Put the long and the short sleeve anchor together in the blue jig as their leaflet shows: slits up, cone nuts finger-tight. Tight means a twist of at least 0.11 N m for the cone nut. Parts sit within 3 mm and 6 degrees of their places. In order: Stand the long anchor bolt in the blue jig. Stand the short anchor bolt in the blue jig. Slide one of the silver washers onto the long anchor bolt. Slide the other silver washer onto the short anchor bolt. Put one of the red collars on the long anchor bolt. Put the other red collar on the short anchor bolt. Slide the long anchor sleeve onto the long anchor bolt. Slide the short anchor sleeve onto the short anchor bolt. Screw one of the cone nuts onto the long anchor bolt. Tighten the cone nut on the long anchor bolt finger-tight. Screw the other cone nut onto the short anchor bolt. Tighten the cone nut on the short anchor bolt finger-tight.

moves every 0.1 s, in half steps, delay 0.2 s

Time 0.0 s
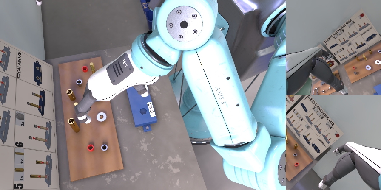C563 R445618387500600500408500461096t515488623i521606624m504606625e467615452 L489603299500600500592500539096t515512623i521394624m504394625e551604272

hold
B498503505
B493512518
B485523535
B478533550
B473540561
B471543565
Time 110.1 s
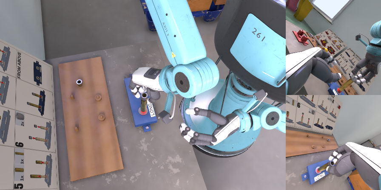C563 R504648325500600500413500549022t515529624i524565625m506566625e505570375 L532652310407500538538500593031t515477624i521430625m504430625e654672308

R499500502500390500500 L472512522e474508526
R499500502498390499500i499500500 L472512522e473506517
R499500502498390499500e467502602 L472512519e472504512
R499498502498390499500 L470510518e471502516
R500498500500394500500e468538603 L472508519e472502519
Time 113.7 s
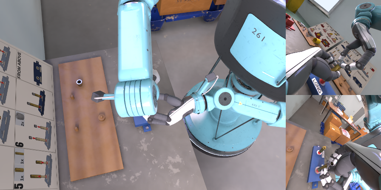C563 R504647325500600500534500594012t515532625i524559626m506559626e503590368 L506657325407500537537500593020t515471624i521435625m504435625e629673321

R500500500500526500500t501508497i499496498m500498498 Lt500496500i500504500m500504500
R499500502498550499500e488500513 Lt500497499i500501499m500501499
R499500502498572499500t501508498i499495499m500496499 Lt500493498i500504499m500502499
R497500500500592500500 Lt501489496i500506497m500503498
R500500500500606500500i499494499e462504567 Lt501490497i500506498
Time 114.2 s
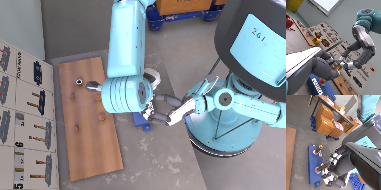C563 R504648325500600500565500576010t515534624i524559625m506559625e500591372 L506657325407500537537500593014t515468624i521439625m504439625e629673321

R499500502498614499500t502509497i499494498m499496498 Lt501490497i499507498m500504498
R499500502498616499500t502511497m499495498e458492600
R499500502498616499500
R500500500498616499500t502510497e474482609
R500500500498616499500
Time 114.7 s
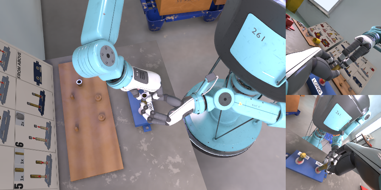C563 R504648325499600500599501485009t515534624i524558625m506558625e490590394 L506657325407500537537500593012t515467624i521439625m504439625e629672321

R500500500498612499500e495466597
R502500501497600498500
R502498501497588500500e511446547 Le501500498
R502498501498578499500
R502498501498568499500e519440508
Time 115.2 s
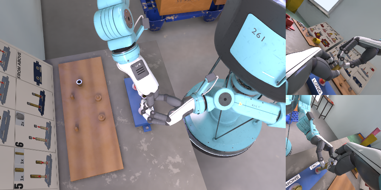C563 R504648325499600500544501410009t515534624i524558625m506558625e489580414 L506657325407500537537500593012t515467624i521439625m504439625e629673320

R502500501498560499500e516456499
R501498498498540499500
hold
R498498499500504500500i498493498
hold
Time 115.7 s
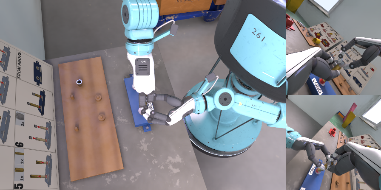C563 R504648325499600499503499400009t515534624i524558625m506558625e492571415 L506657325407500537537500593012t515467624i521440625m504439625e629673320

hold
R502500501502524501500e497506500
R502502501503550500500t503517494i498490496m500493497e492520497 Lt501486496i500509497m500505499
R500500500500562500500t504524490i497486494m500490495e488532496
R498500499497554500500t504525490e490532490 Lt501485495i500510496
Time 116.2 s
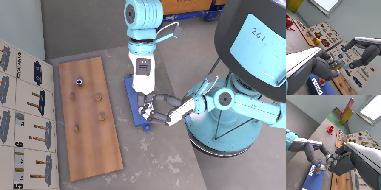C563 R504648325499600501485500401009t515534624i524558626m506558625e492572415 L506657325407500537537500593012t515467624i521440625m504439625e629672320

R498498499497530500500t504525490i497485494m500489495 Lt501486496i500509497m501505498
R500498500 L500500500t501488496
Ri497486494 Li499508498
Rt504524490m499490495 Lt500489497i499507498
R501500498500516500500t503518494i498489496m499493497 Lt500490497m500504499
R501500498501556498500t503515495i498491497m499494498
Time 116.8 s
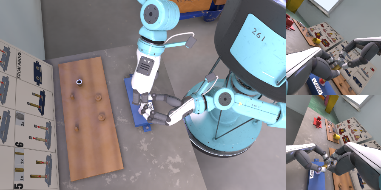C563 R504648325499600499461499408008t515535624i524557625m507558625e490576414 L506657325407500537537500593012t515467624i521440625m505439625e629672320

R503500500500574500500 Lt501491497i500506498
R500500500499548502500t504517494i498490496m500493497 Lm500503498
R500500500t504518493i498489495m500492496 Lt500492497i500505498
hold
Rt505521493i497488496m500491496 Lt500490498i499507498m500504499
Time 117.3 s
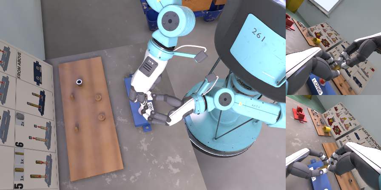C563 R504648325499600499429499429008t514535624i524557625m506558625e491576405 L506657325407500537537500593012t515467624i521440625m504439625e629672320

R500500500500512500500t505523491i497488495 Lt501486496i499510497m500505498
R500500500501546498500i497487495m499490496e511490454 Lt501484495m500506498
R500500500503560500500 Lt501486496i500509497m500505498
R501500498502538501500t505521492i497488495m499491496 Lt501488496i500508497
Lt501489496m500504498
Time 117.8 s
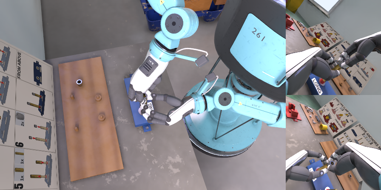C563 R504648325499600500416500445008t513535624i524557625m506558625e493575398 L506657325407500537537500593012t515466624i521440625m504439625e629672321

R499500502500502500500t507520492 Lt501490497i499507498
Rt507520493i498489496 Li499506498m500504499
R500500500500510500500 Lt501489497i499507498
R499500502500536500500
R500500500500548500500e515498454
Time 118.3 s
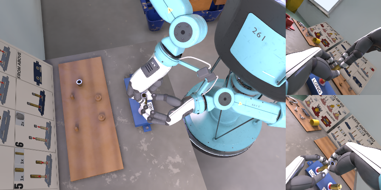C563 R504648325499600501411499455008t513535624i523557625m505558625e493575396 L506657325407500537537500593012t515467624i521440625m504439625e629672321

R500500500500530500500t507519493
R499500502500510500500 Lt501491497i500506498
Ri498490496m500492496
R500500500t508518494 Li500505498m500503498
R500500500502510501500
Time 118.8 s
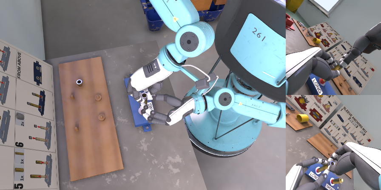C563 R504648325499600500403499477008t513535624i524556625m506558625e495574390 L506657325407500537537500593012t515467624i521440625m504440626e629672321

R499500502500536500500 Lt501490497i500506498
R500500500500548500500 Lt501488497i500507498m501504499
R500500500500530500500 Lt501486496i500508497m501505498
R502500501500510500500t509519493
R500500503 Lt501487496
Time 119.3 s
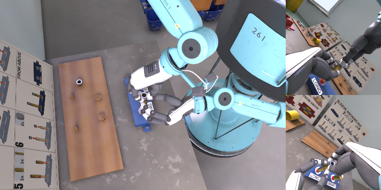C563 R504648325499600501400499500008t512535624i524556625m506559625e497575385 L506657325407500537537500593012t515467624i521440625m504439625e629672321

Lt501488496m500504498
R500500500500510500500e505492489
R499500502500536500500t510520493i497489496m500490496
R499500502500548500500
R500500500502532501500
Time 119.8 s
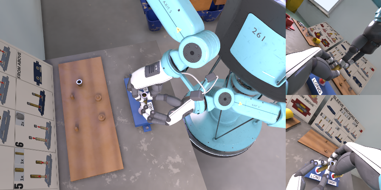C563 R504648325499600500401499512008t513535624i525556625m506559626e498575382 L506657325407500537537500593012t515467624i521440625m504440625e628673320

Rt504518493i497493496m499489494 Lt502485496
Rt497513495i498494497m499487494 Lt502483495
Rt496511496i499495498m499489495
R500500500 L500500500500500500500t502484495
hold
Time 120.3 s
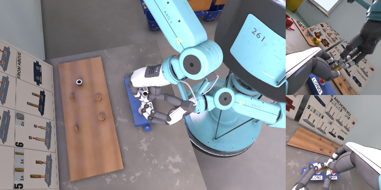C563 R504648325499600501403498526000t523540623i523552624m506558625e499576379 L506656325407500538538500593012t515468624i521441624m504440625e629673320

Rt495512495
hold
R500500500t494512495 L500500500
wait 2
Rt494512496
Rt495509497i499497499m500491497 Lt503487496i499506498
Rt498504499i500499500m500497499 Lt501495499i500502500m500501500
Rt501500500i500501500m500501500 Lt500501500i500499500m500499500
Rt500499500i500501500 Lt500501500i500499500m500499500
Rt500498500i500502500m500502500 Lt500502500i500498500m500498500
Rt499497500i500503500 Lt500502500i500497500m500497500
Rt499494500i500507500m500505499 Lt500503500i500497500m500496500
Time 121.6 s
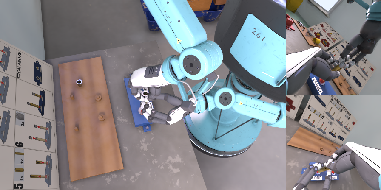C563 R504648325499600501403498526004t522538623i523552624m505560626e499576379 L506656325407500537537500593016t514470624i521440625m504438625e629673320

Rt496491500i501510501m500506499
Rt495493501i501510502m501504500 Li500498500m500498500
Ri501507501 Li500498500
Rt497498500 Lm500499500
Rt498499500
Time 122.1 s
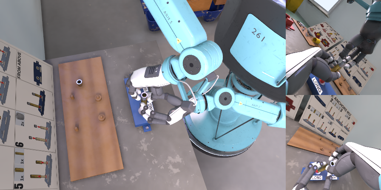C563 R504648325499600501403498526022t517529624i524564625m506566625e499576379 L506656325407500537537500593023t514473624i521436625m504434625e629673320

Li500499500
Lt501500500i500499501
hold
hold
hold
Li500499500
hold
R501500498
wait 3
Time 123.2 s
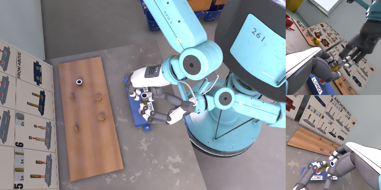C563 R504648325499600501403498526024t515527624i524566625m506566626e499576379 L506656325407500537537500593024t515473624i521433626m504434625e629673321

R500500503
R500500503500498500500
R500500503498490499500
R500500503498478499500
R499500502498452499500
R500500500500426497500
R500500503500410497500e473494579
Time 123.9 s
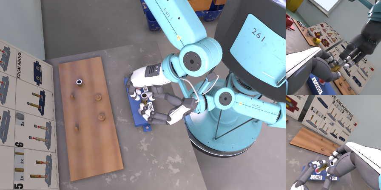C563 R504648325499600500401499514024t515527624i524566625m506566626e497575384 L506656325407500538538500593024t515473624i521433626m504434625e629673320

R500500503498404499500
R500500503498402499500e475504600
R500500503498400499500
R500498500498400499500
R498498499498402499500e494512570
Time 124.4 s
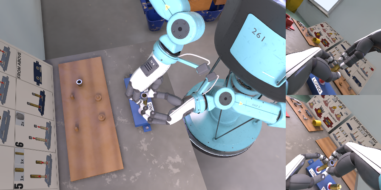C563 R504648326501600500424501435024t515527624i524566625m506566626e491576407 L506657325407500538538500593024t515473624i521433626m504434625e629673320

R497500500498412499500
R497500500498424499500
R498500499498430499500
R497500498497432500500e491540509
R498500499497430500500e486570502
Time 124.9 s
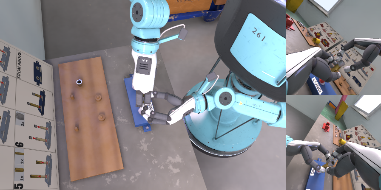C563 R504648326501600500501500400024t515527624i524566625m506566626e490579418 L506657325407500537537500593024t515473624i521433626m504434625e629672321

R497502500500428500500e487574491
R498500499500430500500
R501500498500442500500
R503500500499468502500
R500500500
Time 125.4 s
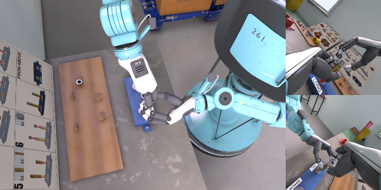C563 R504648326501600500554499416024t515527624i524566625m506566626e487593415 L506657325407500537537500593024t515473624i521433626m504434625e629673321

R499500502500498500500
hold
hold
R500500497t500504500i500496500m500495500
R500500497502500501500t500505500
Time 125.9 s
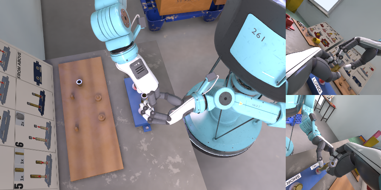C563 R504648326501600500562499421024t515527624i524566625m506566626e487594414 L506656325407500537537500593024t515473624i521433626m504434625e629673321

R500500497i500496500m500494500
Rt500504500i500496500m500494500
Rt500504500i500496500
Rt500499500i500495500m500500499
Rt500504499i499500500m500497498
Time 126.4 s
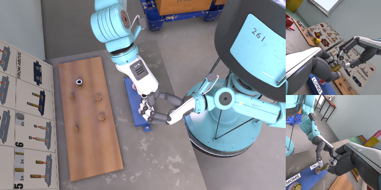C563 R504648325501600500562500421013t515532625i524559625m507559626e487594413 L506656325407500537537500593024t515473624i521433626m504434625e629673321

Rt500508497i499499499m500495497
Ri499500499m500496498
Ri500498499m499495498
Lt500497500i500504500m500502500
Rt500507498i499497499m499494498 L496500495t500495500i500506500m500504500
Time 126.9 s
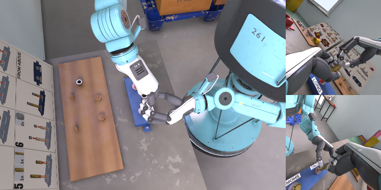C563 R504648325501600500562500421011t516533624i524559625m506559625e487594413 L506656325407500537537500593024t515473624i521433626m504434625e629673321

Ri499497499 L494502491i500506500m500504500
Lt500496500i500505500m500504500
Lt500498499i500502499m500499500
Lt500494498i500503498m500500499
Lt501490497i499505498m500501499
Lt501488497i499506498
Lm500502500
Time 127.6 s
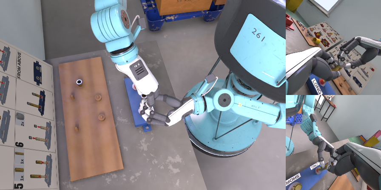C563 R504648325501600500562500421011t516533624i523559625m506559625e487594413 L505657324407500538538500593014t515468624i521441625m504438624e628672320

R499500502502506501500t500510498i500496499m500494498 Lt501487496i500508497m500502499
R499500502502534501500t501516495i499493498m500490496 Lt501481494i500511496m500504499
R499500502500566500500t502522491i498490496m500487494e505460531 Lt501482494
R502498501498562499500t502524490i498488495m499486493 Lt501481494i499512496
R502498501498532499500 Lt501483494i499511496
Rt505523491i498490496m499485493
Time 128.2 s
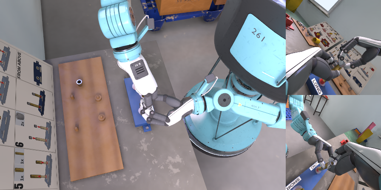C563 R504648325500600501535501406008t514536623i524558625m507559626e488588418 L505657324407500538538500593012t515467624i521441625m504440624e628672320

R500498500500502500500 Lt501485495i500510497
Lt501486496m500502499
Li500509497
R500500500500514500500 L500500497t500487496
R500500500502540501500t506521492 Lt500488496i499508497
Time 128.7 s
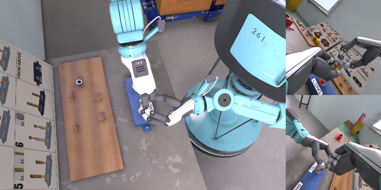C563 R504648325501600500527500404007t513536623i525557624m507559626e488587418 L505657324407500538538500593012t516468624i521441625m504440624e628672320

R502498501502546501500 Li499507497m500501499
R502498501500526500500 Lt500489497
Rt509521492i497492497 Lm500501500
Rt510520492i497493497 Lt501486496i500508498m500502500
Lt501485495i500509497
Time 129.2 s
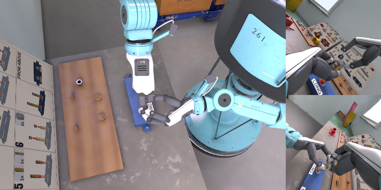C563 R504648325500600501504501400007t511536623i524556624m507559626e489584419 L505657324407500538538500593013t515468624i521441625m504440624e628672320

R500500500500512500500t511520492m498485492 Lm500502499
R497500500501530498500 Lt500486496i499508497
R497498500500534500500e503486492
Rt512521492m500484492 Lt500488496i499508497
R497498500500506500500t512522491i498492497
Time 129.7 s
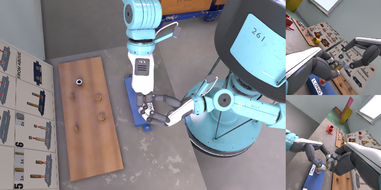C563 R504648325501600501488501401007t511536623i524556624m505560626e489583418 L505657324407500538538500593012t515468624i521441625m504440624e628672320

Li500508497
hold
Rt507511496i499496498m501491496 Lt500494499i500504499m500501500
Rt499500500i499500500m500499500 Lt500500501i499500500m500500501
Rt500499500i500501500m500501500 Lt500501500i499499500m500499500
R500500500t500499500i500502500m499501500 Lt500501500i500498500m500498500
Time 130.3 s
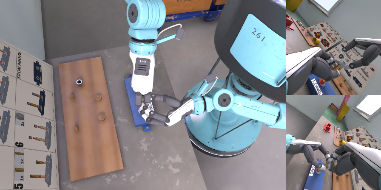C563 R504648325501600500486501401009t510535623i524557624m505561627e489583418 L505657324407500538538500593015t515469625i521440625m504439625e628672320

Rt501498500i500502500m499502499 Lt500501499i500498500m500497499
Rt501498500i500503500m499502499 Lt500502500i500497500m500497500
Rt503494500i500507500m500505499 Lt500503499i500497500m500497500
Rt504495501i500508501m501504500
Ri500506501m502502500 Lm500499500
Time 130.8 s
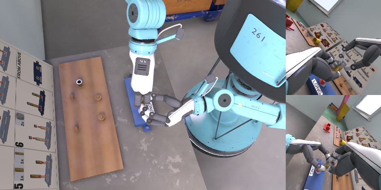C563 R504648325501600500486501401019t512530623i524563624m504565625e489583418 L505657324407500537537500593021t515472624i521436625m504436624e628672320

Ri500501501 Li500498500
Rt501500500 Lt500500501m500499501
Rt501500500 Li500498500
Lm500498501
Lm500499500
hold
Rt500497500i500503500m500502500 Lt500503500i500497500m500497500
L503500500
L507500497m500497500
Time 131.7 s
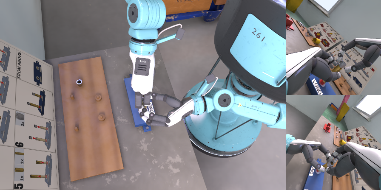C563 R504648325501600501486501401026t515527624i524567626m506567626e489583418 L505657324407500537537500593027t515474625i521432625m504432625e628672320

R500498500 L513500495
R500486500 L517500493
R500466500 L521500491
R484462508502496501500 L524500490
R452478522500486500500 L530500489
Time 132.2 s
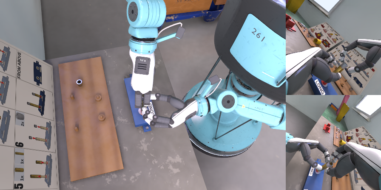C563 R503643326501600501486501401029t515525624i524569626m506568626e489581419 L510657322407500537537500593031t515476625i521431625m504430625e632673318

R426504535500478500500 L535500486
R412528540500476500500 L542500483e541502477
R408540543500474500500 L548504488e549500483
R407544544500472500500 L553508498e554502500
R407544544499472502500 L550512516e552502520
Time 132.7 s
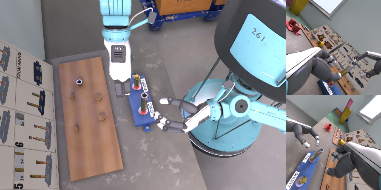C563 R483648335501600501506501400029t515525624i524569626m506568626e489588428 L521657319407500537537500593031t515476625i521431625m504430625e642674314

R407546544500472503500 L540518533
R408544543500472503500 L530520541
R408544543499474502500 L524520542
R419542538499476502500 L519516538
R437538529500482503500 L516514533e518498533
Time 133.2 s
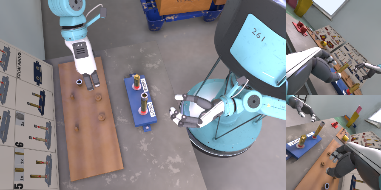C563 R461658346501600500528500404029t515525624i524569626m506568626e488598426 L529661327407500537537500593031t515476625i521430625m504430625e653674325

R461532517502488501500 L514512525
R483526507 L512508518
R496518502e500500493 L506504512
R499508502
hold
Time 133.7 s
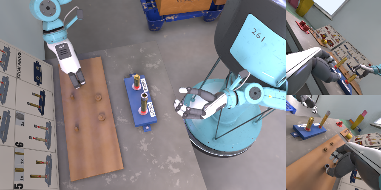C563 R452666350501600500538500407029t515525624i524569626m506568626e487603420 L533664333407500537537500593031t515476625i521430625m504430625e657673331

hold
R498512499500500503500t501506500i500494500m500494500
R498524496t501512500i500488500m500488500
R500530497499500502500t501504499i500498499m500498499
R501526498t500508498i499496498m500497498
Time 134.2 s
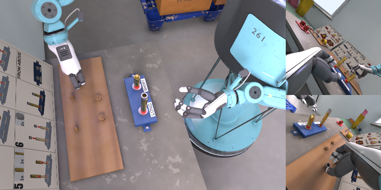C563 R451670349499600500538501407014t515532624i524561626m506561626e487604419 L533664333407500537537500593031t515476625i521430625m504430625e657673331

R500516500t500499500i500496500m500496500
Rt500502500i500496500m500496500
Rt501505499i499495499m500496499
R499502502t501511497i499496498m500497498
hold
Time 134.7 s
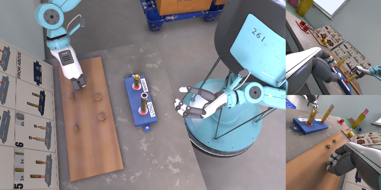C563 R451672349499600500538500407011t515532624i524559625m506558625e487606419 L533664333407500537537500593031t515476625i521430625m504430625e657673331

Ri499495499
hold
Rt501508498
R500498500
R503484500
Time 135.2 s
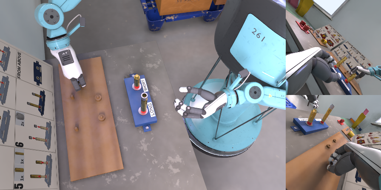C563 R451673349499600500538500407010t515534624i524560626m506558625e487606419 L533664333407500537537500593031t515476625i521431625m504430625e657673331

R506468499500498500500
R516462499500480500500 L500500500
R527464497500458500500
R540470496500438500500
R551472497501424498500e498488452
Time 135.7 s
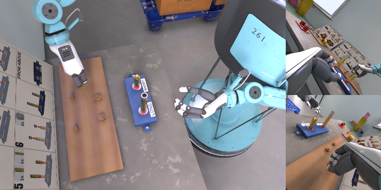C563 R454665349499600500551500414010t515534624i524560626m506558625e487603418 L532664333407500537537500593031t515476625i521430625m504430625e657673331

R557474496501416498500e499484443
R558474495500414500500
R557476496502414501500
R558476497503416500500
R560476496503416500500e505482455
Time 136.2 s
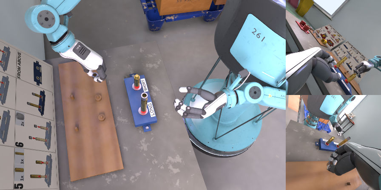C563 R469658348499600499596501471010t515534624i524560626m506558625e487600406 L532664333407500537537500593031t515476625i521430625m504430625e657673331

R560476496501414498500e506478460
R560474496501414498500
R557476496503416500500
R557474496502416501500i499494498e509468470
R558474495500416500500e512452469
